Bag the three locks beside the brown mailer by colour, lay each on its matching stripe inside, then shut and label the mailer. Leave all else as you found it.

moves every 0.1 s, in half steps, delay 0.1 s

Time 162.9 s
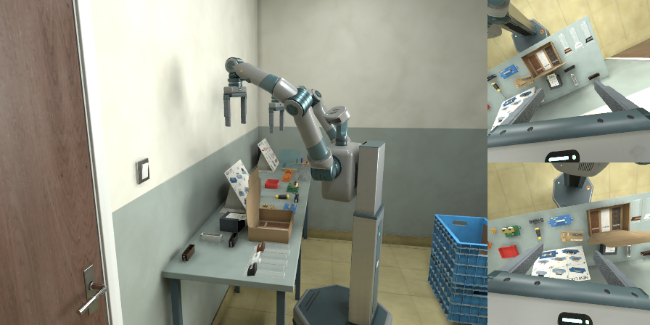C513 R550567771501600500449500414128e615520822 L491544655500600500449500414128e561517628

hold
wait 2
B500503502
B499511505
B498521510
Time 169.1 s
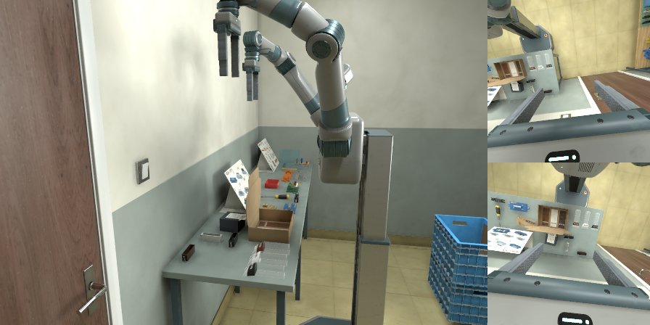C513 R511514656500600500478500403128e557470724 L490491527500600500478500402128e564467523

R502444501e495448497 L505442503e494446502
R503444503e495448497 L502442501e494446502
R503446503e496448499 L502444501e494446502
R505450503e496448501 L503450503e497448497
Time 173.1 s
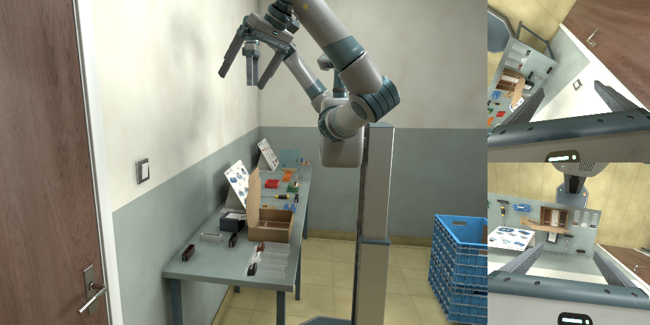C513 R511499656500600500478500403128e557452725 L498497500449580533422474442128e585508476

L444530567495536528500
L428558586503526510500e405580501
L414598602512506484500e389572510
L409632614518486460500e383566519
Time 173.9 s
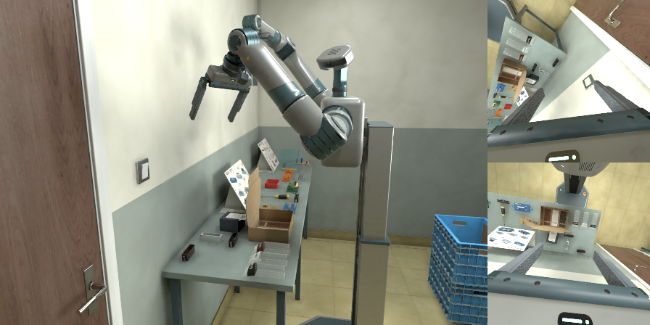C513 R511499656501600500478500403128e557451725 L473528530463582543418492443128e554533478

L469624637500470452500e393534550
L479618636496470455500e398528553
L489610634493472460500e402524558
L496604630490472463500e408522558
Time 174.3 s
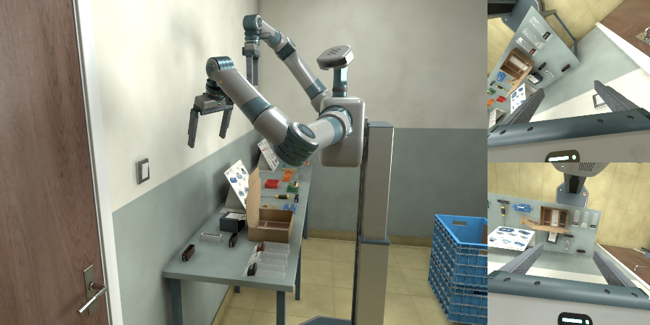C513 R511499656500600500478500403128e557451725 L467549552480590538430514430128e537539486

L505594625487474468500e413518561
L513588617484474473500e419514561
L522580610484476478500e422510565
L525576601482476480500e431508560
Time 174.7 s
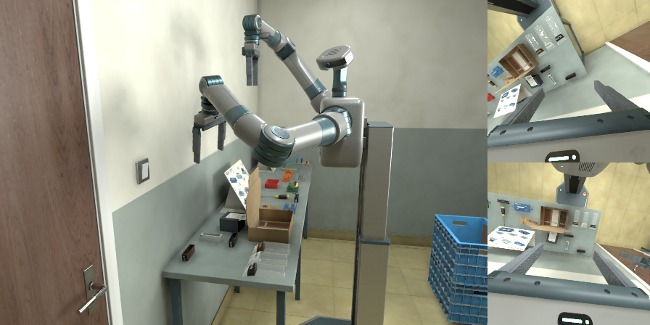C513 R511499656500600500478500403128e557451725 L467565572491595529445519419128e523542496

L527568592483478484500e437506559
L529562583484480486500e443502557
L531558577483480490500e447502556
L531552568483482492500e451500555
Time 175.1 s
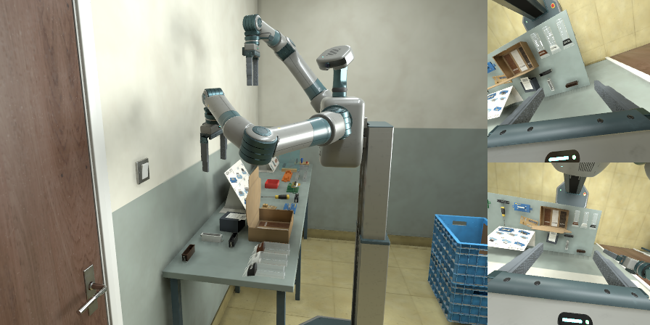C513 R511499656500600500478500403128e557451725 L472577587498598518458515411128e512543505

L531546560484484494500e455498554
L529540552486486495500e461500548
L529534544487488497500e465498547
L527530538487488499500e470496541
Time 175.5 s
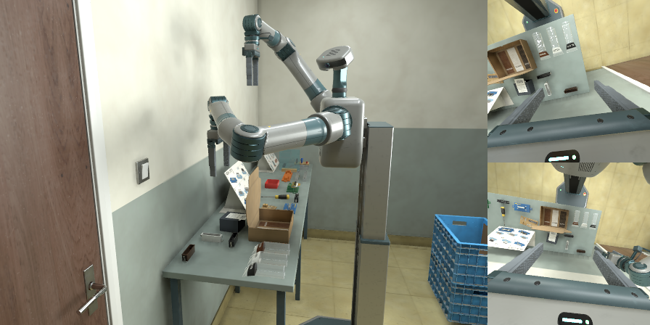C513 R511499656500600500478500403128e557451725 L476585597500600509467508406128e505543514

L523526531489490499500e475496536
L521522525492492500500e481496528
L518518520494494500500e484498525
L515512517494494502500
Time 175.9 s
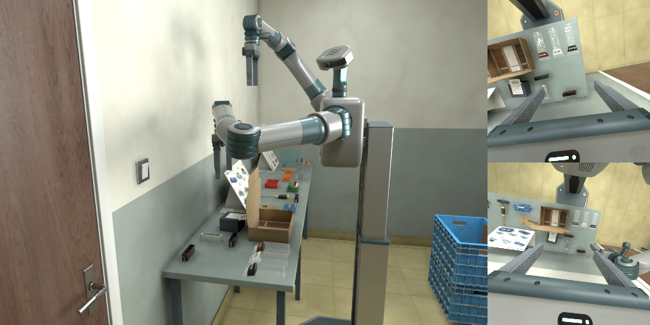C513 R511499656500600500478500403128e557451725 L479590602500600502472502404128e500542520

L511508511
hold
L505500505
hold
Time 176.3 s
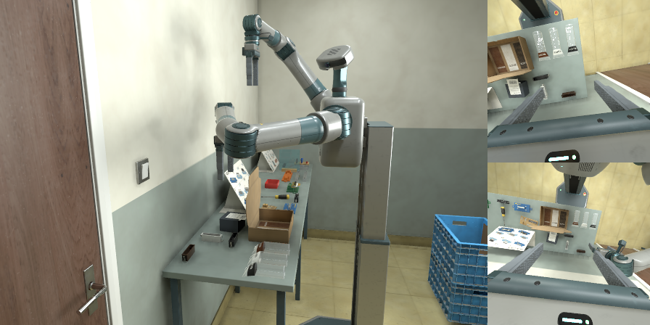C513 R511499656500600500478500403128e557451725 L481592603500600500475500403128e499542522

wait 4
L505496503
hold
L505496505
L505496503
hold
hold
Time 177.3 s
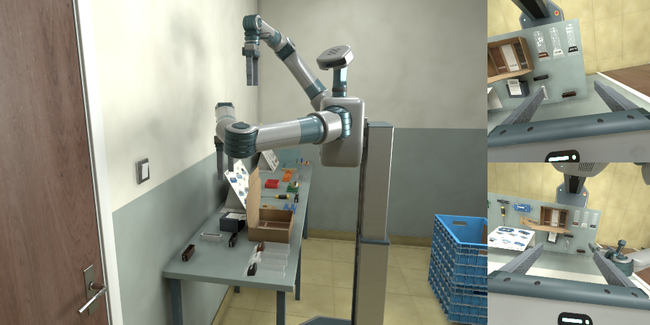C513 R511499656500600500478500403128e557451725 L481591604500600500475500403128e499542523

R508534508500500500460 L491516529500500500460
R512570515500500500460 L477538560500500500460
R518616526500500500460e487534551 L462564595498500499460
R520642534498500501488e485540558 L451580619498500499471
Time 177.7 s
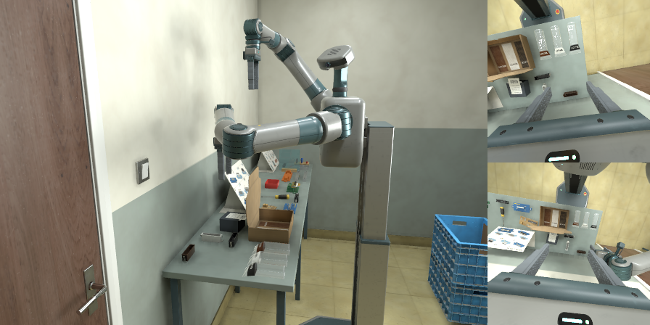C513 R512505656500600501478501403088e556452727 L479595608500600501475501403085e497543526

R522660535e481546559 L447588633
R526662534e473548555 L447594635
R527664532e468552548 L452600629
R529662529e466554542 L456608622
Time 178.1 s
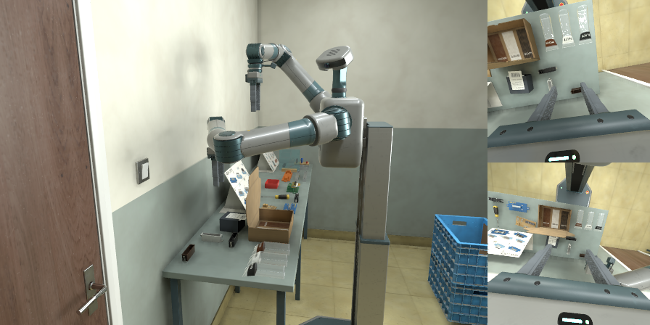C513 R515531662500600500478500403086e554459737 L470610630502600499475499403060e489551545

R528664528e462558535 L466620613
R527664530e458560528 L475630606e496566609
R529666529 L486642595e504570598
R531664529 L494648585
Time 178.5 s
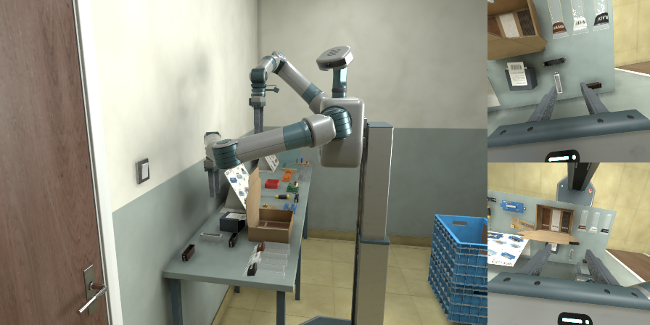C513 R519559667500600500478500403086e549467743 L464630648502600499475499403060e486561565

R536664525 L502654574
R539662522 L503654565
R545662519e440572492 L505648550
R548662518e436580484 L505638532
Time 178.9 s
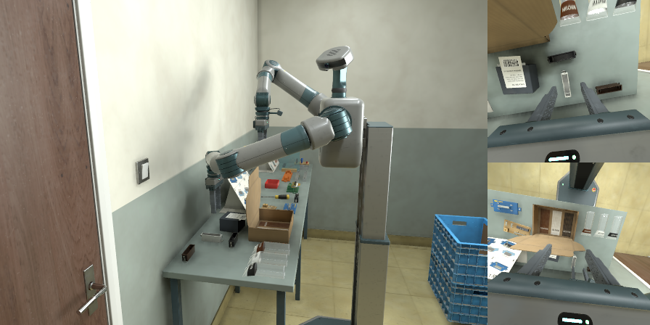C513 R524586671500600500478500403086e541478745 L464655661502600499475499403060e488573579

R552660515e432592479 L504620515
R555660512 L503598503
R557658511 L502562499
R557658511
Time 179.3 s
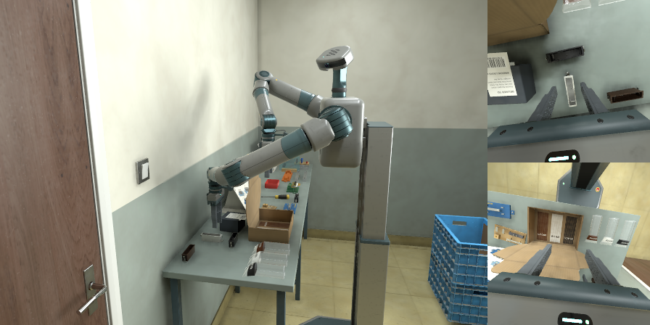C513 R532613674500600500478500403086e530492742 L464674664501600499475500403060e493584587

R557658511 L500508500
R556654510
R548632510e481668515
R539604508e501656533
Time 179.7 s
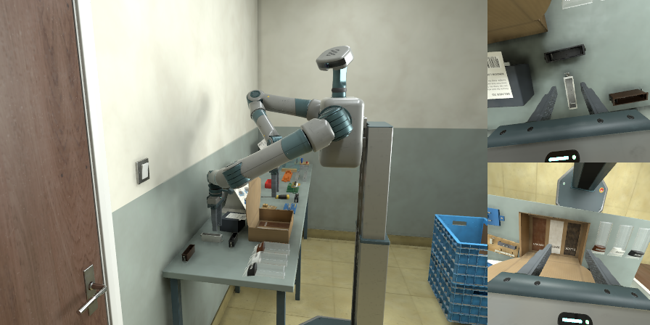C513 R541639676501600500478500403086e520518740 L464677664501600500474500403060e494586588

R524562506e511608534 Le499496504
R513530503
hold
L503498497
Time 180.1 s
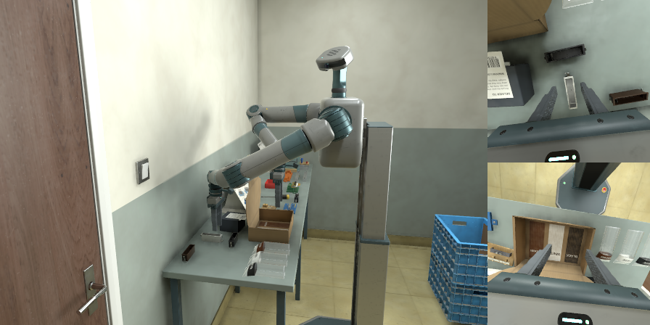C513 R545650677500600500478500403086e520539745 L464677664500600500475500403060e494586588

hold
hold
hold
hold
R504498499 L501498498
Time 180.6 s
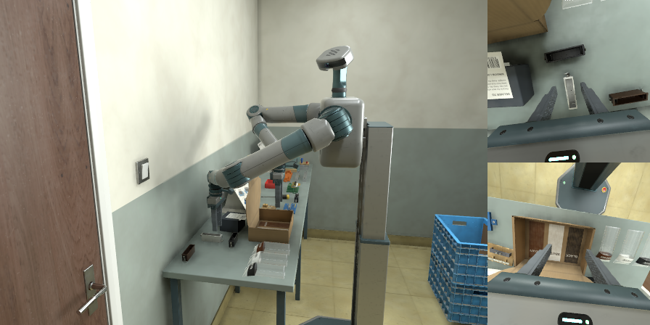C513 R545650677500600500478500403086e520539745 L464677664501600500475500403060e494586588

L501498496
hold
hold
hold
hold
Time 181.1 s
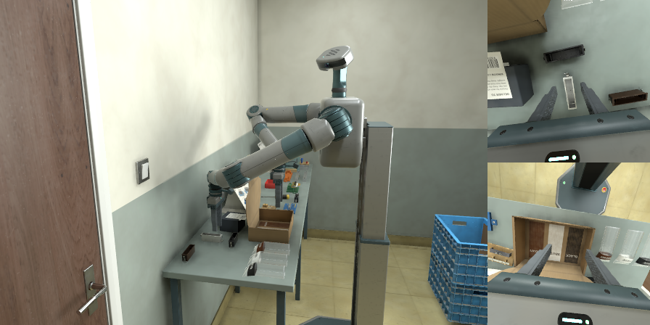C513 R545650677500600500478500403086e520539745 L464677663501600500475500403060e494586587

L503524497
L503550497
L505568496
L503566497
L504556499
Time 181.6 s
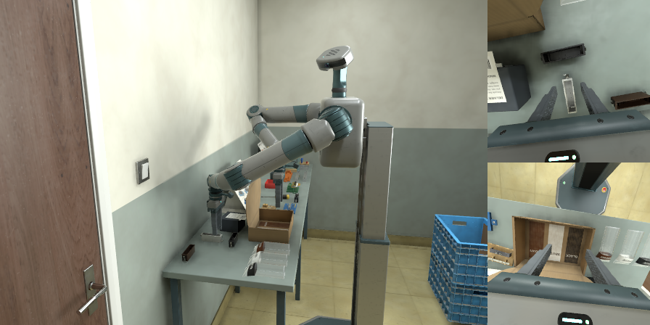C513 R545650677500600500478500403086e520539745 L464683663501600499475500403060e496589589

L503546497
L504528499
L502514499501498502460
L502502499501498502460
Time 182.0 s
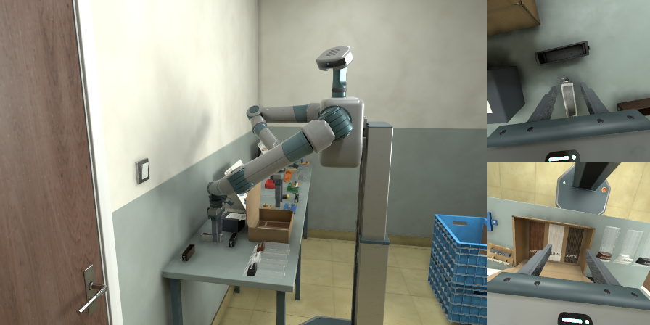C513 R545650677500600500478500403086e520539745 L464692663501600499475500403060e499593591

L502500499500500500460
L501498498500500500490
L502498499500500500490
L502498499500500500490
L502492499
L504466499
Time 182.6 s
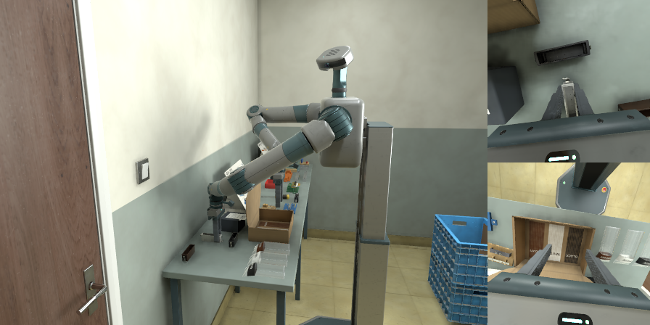C513 R545650677500600500478500403086e520539745 L464692663500600499475500403027e499593592

L501434496e478466479
L495408483e469452461
L490398461
L487408421501500502500
